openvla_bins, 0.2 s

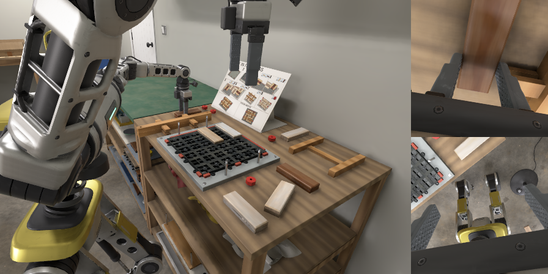R 73 -131 482, -2 89 46, 15 46 -88, 110. L -119 -140 1299, -2 89 46, 52 40 -75, 45. Base. Camera 1364, 2 -89 -46

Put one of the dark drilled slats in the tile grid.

128 128 128 128 128 128 255 130 106 114 128 130 129 84 128 128 128
